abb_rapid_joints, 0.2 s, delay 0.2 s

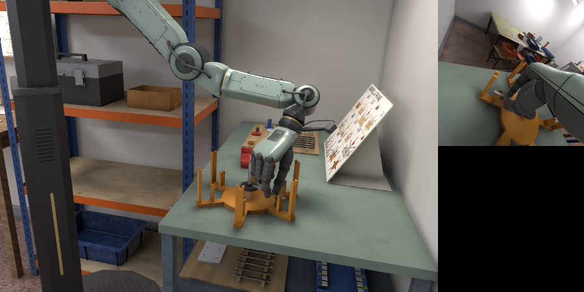R joints 46 39 43 -36 -104 123, 377 -495 61, -7 -6 -100, -98 -17 8, 3, tips 20 40 149, 21 72 150, 8 53 83, -13 50 73. Torso joints 779. Base. Camera -175 -1171 470, 47 82 -32, 87 -49 3
MoveAbsJ [45.6,38.9,43.4,-35.9,-104.2,122.9], vmax, fine, tool0;
g_MoveTo 2.6;
Set_thumb [19.8,40.5,149.0];
Set_index [21.2,71.8,150.2];
Set_middle [8.0,52.5,83.5];
Set_ring [-13.5,50.5,73.3];
Set_torso [779.3];
Set_base [0.0,0.0,0.0];

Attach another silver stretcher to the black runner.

MoveAbsJ [45.7,38.5,45.1,-36.1,-105.3,122.1], vmax, fine, tool0;
g_MoveTo 1.2;
Set_thumb [19.8,42.5,149.0];
Set_index [20.8,71.6,150.2];
Set_middle [8.1,52.9,89.7];
Set_ring [-13.4,48.2,80.1];
